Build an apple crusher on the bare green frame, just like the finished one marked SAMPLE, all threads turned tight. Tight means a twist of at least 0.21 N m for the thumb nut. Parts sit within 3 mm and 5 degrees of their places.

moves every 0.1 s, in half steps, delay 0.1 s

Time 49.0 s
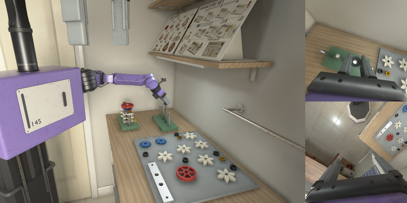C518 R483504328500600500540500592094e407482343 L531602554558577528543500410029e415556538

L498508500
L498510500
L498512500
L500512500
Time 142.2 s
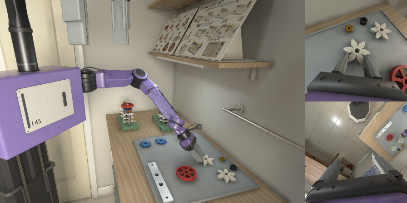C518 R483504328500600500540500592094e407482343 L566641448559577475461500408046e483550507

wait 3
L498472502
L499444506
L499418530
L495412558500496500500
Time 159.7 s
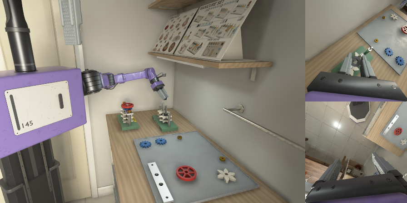C518 R466504312500600500555500583094e394482339 L528598564554576463443500418029e434559530

hold
L498504504
hold
hold
hold
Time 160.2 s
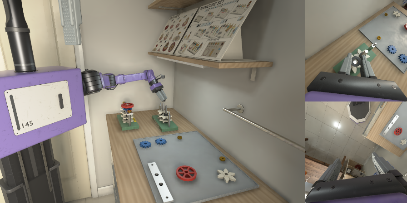C518 R466504312500600500555500583094e394482339 L527600566554576463443500418028e435559530

L500502500
L500506500
L500508500
L500510500
L500512500
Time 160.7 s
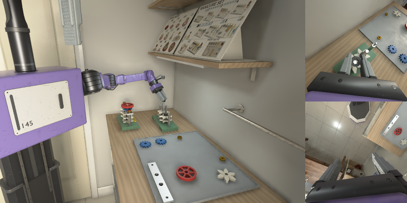C518 R466504312500600500555500583094e394482339 L527602566554576463443500418028e435560530

L500512500
L500512500
L500512500
L498512500
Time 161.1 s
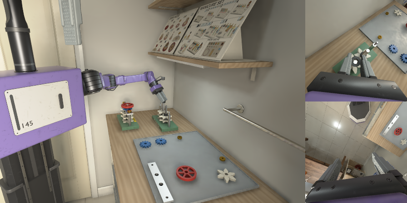C518 R466504312500600500555500583094e394482339 L527604566554576463443500418028e435560530

L498512500
L498510500
hold
hold
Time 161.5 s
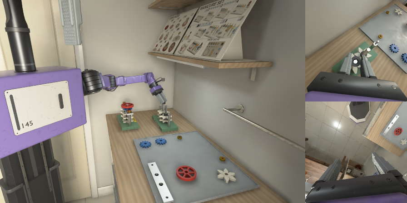C518 R466504312500600500555500583094e394482339 L527605566554576463443500418029e435561529

hold
hold
L500516498
L500536498
L500556500
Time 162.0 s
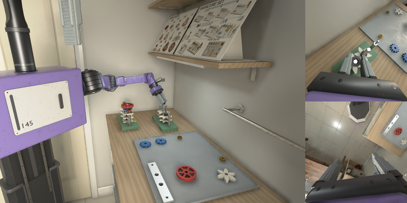C518 R465504312500600500555500583094e394482339 L527607566554576463443500418029e435562529

L500564500
L500558500
L500546500
L498528500
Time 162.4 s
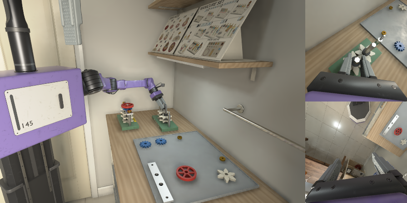C518 R466504312500600500555500583094e394482339 L527617566554576463443500418029e437566528

L500516500500500502510
hold
L500502500
hold
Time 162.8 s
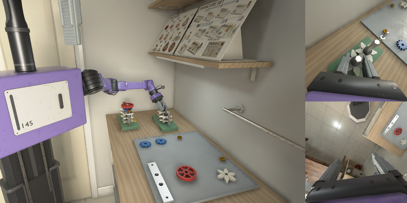C518 R466504312500600500555500583094e394482339 L527619566553576463443500418039e438567528

hold
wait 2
L500472500
L500442500
L500404496e481458512
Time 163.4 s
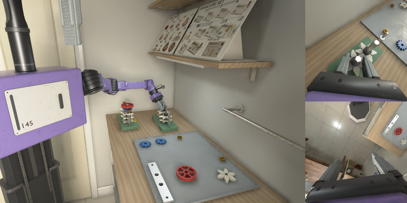C518 R466504312500600500555500583094e394482339 L527616566553576463443500418039e437565528

L504386484e475454511
L515394455500498500500e467464508
L529418423
L541448392500496502500
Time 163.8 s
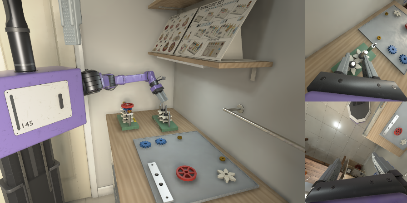C518 R465504312500600500555500583094e394482340 L529599561553576464444500417039e432559530

L547468375502494502500
L550478367502492504500
L550482365502492504500
L548482365502492504500
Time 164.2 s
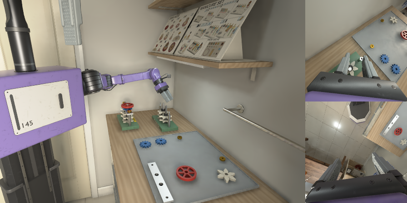C518 R466504312500600500555500583094e394482340 L537595540553578467448500415039e429561530

L548484365502494504504
L548490365502492504500
L550494365502492504504e540494501
L550500363502492504500e544488501
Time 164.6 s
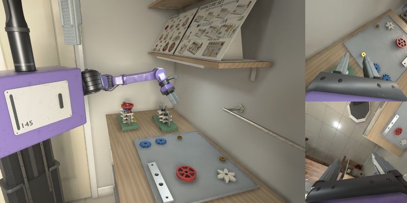C518 R465504312500600500555500583094e394482340 L545593518552580471451500413045e433561530

L550506363502492504503
L548512365502492504500
L548516365502492504503
L548522367502492502500
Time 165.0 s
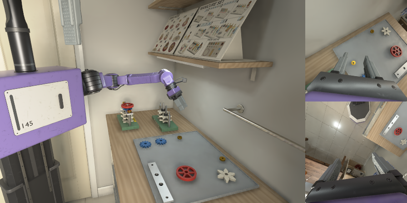C518 R466504312500600500555500583094e394482339 L553594496551582474456499410051e443558529

L548526367502492502503
L547534369502492504500
L547538369502492504504
L547542371502492504500
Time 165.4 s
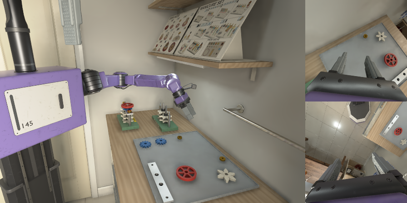C518 R466504312500600500555500583094e394482340 L561599474551583477460499409058e459555525

L547546373502492504500
L547548375502492504500
L545548374502492504500
L545552374502492504500
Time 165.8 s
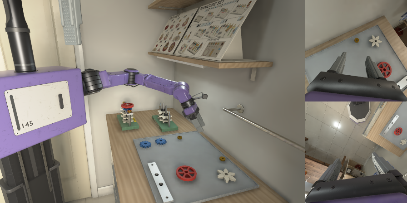C518 R466504312500600500555500583094e394482340 L569607453549585480464499407058e476548515

L545556376502492504500
L544566380502492502500
L541576388502492502500
L536586399502494502500e569514387
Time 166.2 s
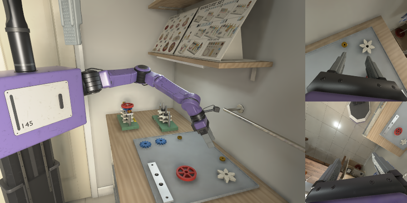C518 R466504312500600500555500583094e394482340 L576617433548586483468500405058e492543498

L532590413
L524580432
L518562452
L509536473
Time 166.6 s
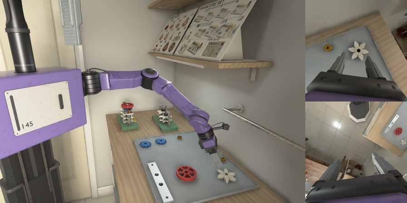C518 R466504312500600500555500583094e394483339 L581631421547587485469500405058e500548482

L505516489
L502504498
hold
hold
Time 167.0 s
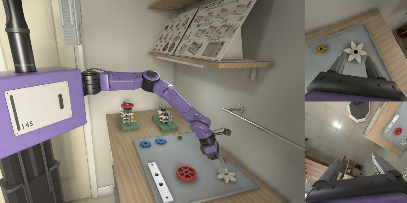C518 R465504312500600500555500583094e394483339 L581633419548587484469500405058e501549480

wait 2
L500520500
L500538500500498500500
L500550500
L500544500
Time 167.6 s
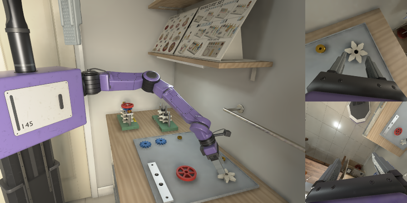C518 R465504312500600500555500583094e394483339 L581637419548587485470500405058e501551478

L500532500
L500518500
hold
hold
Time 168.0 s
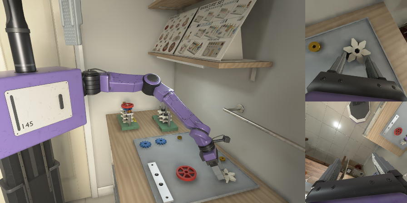C518 R466504312500600500555500583094e394483339 L581642419548587485470500405058e501553477

L498500500
L498500500500500500460
L500500500500500500460
L500500500500500500460
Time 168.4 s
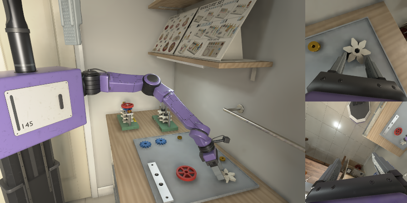C518 R466504312500600500555500583094e394483339 L581642419548587485470500405046e501553477

L500500500500500500490
L500500500500500500490
L500500500500500500490
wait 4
L498474502
L497450510
L487436539
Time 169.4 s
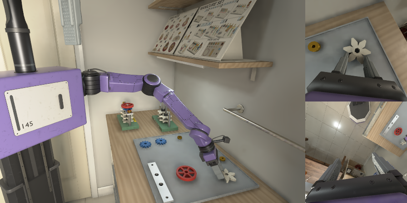C518 R466504312500600500555500583094e394483339 L581641419548587485470500404046e501551478

L478442572496498498500
L468452603489492495500
L464458621479484492500
L463462627469476488500
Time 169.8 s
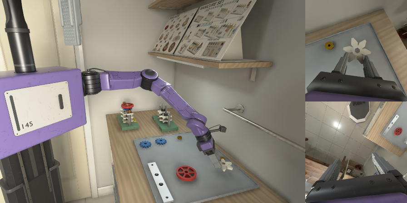C518 R466504312500600500555500583094e394483339 L578631431550585483472497404046e494547495

L465464627463472486500
L465462627461470485500
L463462629463470488500
L460460632465470490500e379512591
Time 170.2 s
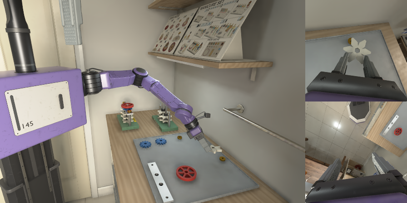C518 R466504312500600500555500583094e394483339 L572625451559577476486480403046e477550515

L458460636466470494500
L456460638472470497500
L456460640478470501500
L452460637485472504500
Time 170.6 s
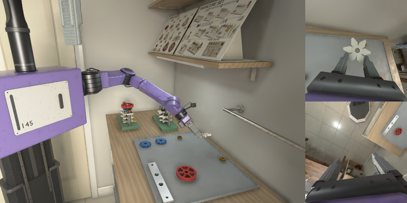C518 R466504312500600500555500583094e394482339 L565618474566570473502463407046e457551526

L450460637491474509500
L446460637499474512500
L442460636506476517500e420478515
L436458634514476520500e428468510
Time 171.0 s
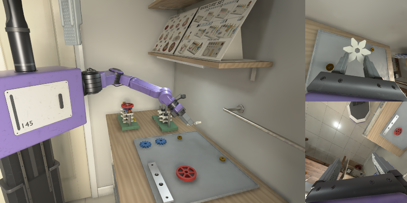C518 R466504312500600500555500583094e394482339 L557612496567572480518459411046e441551530

L432456633520476522500e437460509
L426454630525476525500e443452501
L423454630529476526500e450444498
L417460629535476526500
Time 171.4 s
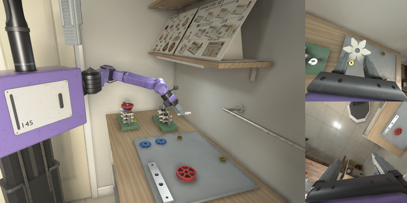C518 R466504312500600500555500583094e394482340 L546605518559581496534471411046e430544531

L415470629537478524500
L415486625534482522500
L420502616526486517500
L433512595517490510500
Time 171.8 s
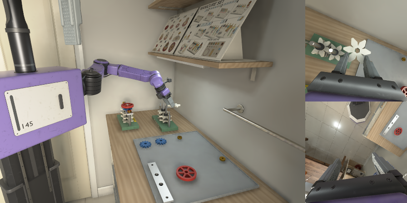C518 R466504312500600500555500583094e394483339 L532600538548586519547493412046e422536530

L450518571e468492494
L471512541504498502500
L486508518
L496502504
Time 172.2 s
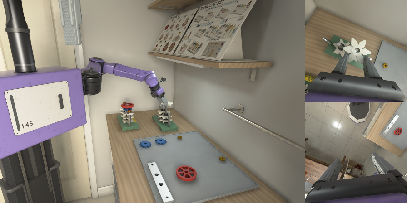C518 R465504312500600500555500583094e394482339 L524602550544586525550499413046e418535529

hold
hold
hold
L500500500
L502504500500500498500
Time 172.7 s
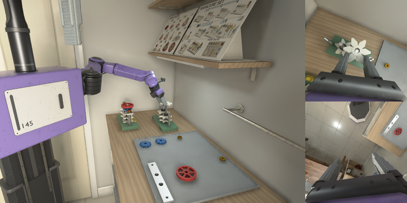C518 R466504312500600500555500583094e394482339 L524602550544586525550500413046e418535529

L504508500
L502510500
L502510500
L500510500
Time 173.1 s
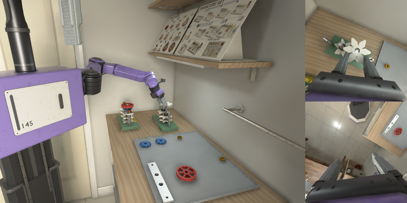C518 R466504312500600500555500583094e394482339 L524604550544586525550499413046e418536529

L500510500
L498510500
L498510500
hold
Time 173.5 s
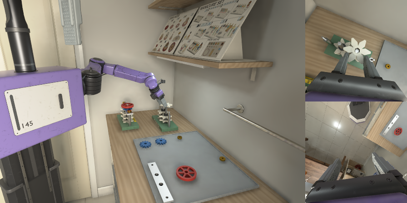C518 R466504312500600500555500583094e394482339 L524606550545586525550499413046e419537529

hold
hold
hold
L500516500
L500534500
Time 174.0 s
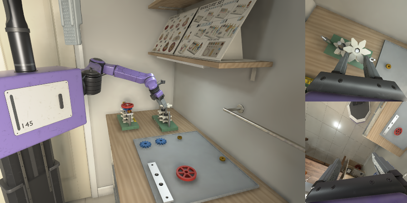C518 R466504312500600500555500583094e394482339 L524607550544586525550499413046e419537529

L500554498
L500564498
L500558498
L500546498
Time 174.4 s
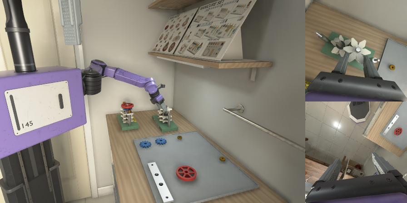C518 R466504312500600500555500583094e394482339 L524616550544586525550499413046e421540530

L498528500
L498514500500500500510
hold
hold
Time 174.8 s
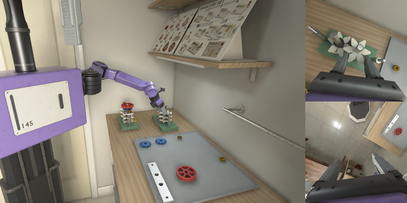C518 R466504312500600500555500583094e394482339 L524620550544586525550499413056e421542530

L500500500
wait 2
L500472500
L500440498
L500406496e481462494
L502392486500502500500e483456492
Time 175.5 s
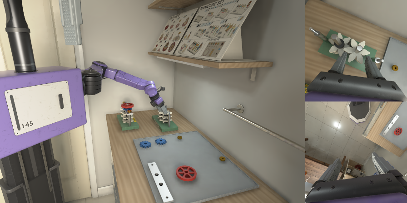C518 R466504312500600500555500583094e394482339 L524615550545586525550499413056e420539530

L507412457502508502500
L515444425503516506500
L522484394503528510500
L526510380505538513500
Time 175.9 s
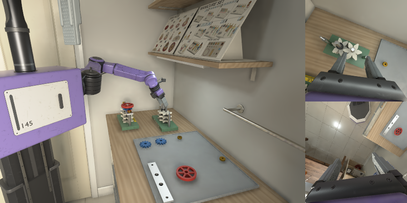C518 R465504312500600500555500583094e394482339 L525601543544586524545501411056e420534529

L524522376504544515500
L522526378506548515500
L520526380506548515500e556492502
L518526379506548515500e562496501
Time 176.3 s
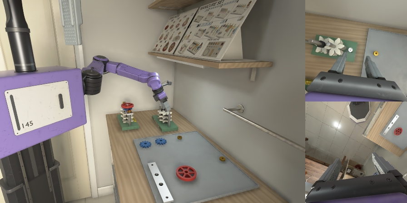C518 R466504312500600500555500583094e394482339 L529604523542589516522507403056e428533530

L516526379506548515500e569496498
L512526379506548517500
L508526380506550517500
L502526379506550517497
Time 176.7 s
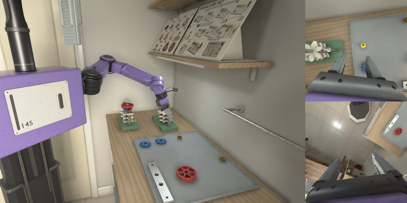C518 R466504312500600500555500583094e394482340 L532609503537592509494511401056e439533529

L496524379504550515500
L490524378504548515500
L484524379506548515500
L480526381506548515500
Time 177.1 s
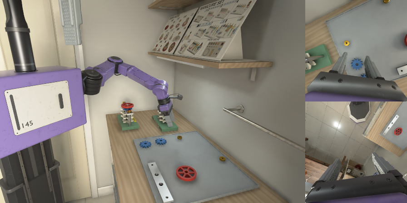C518 R466504312500600500555500583094e394482340 L531613483530595502466513407053e451535528

L475526382506548515500e575518475
L471526384506548515500
L465526385506548517500
L461524385506548517500
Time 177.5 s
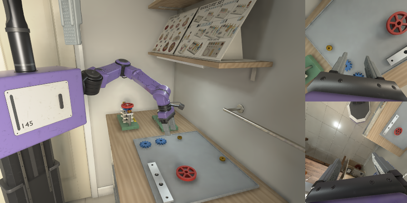C518 R466504312500600500555500583094e394483339 L527617464522598499441512420053e463539523

L459522386504548517500
L457524388504548515500
L454524390506548515500
L455526388506548515500
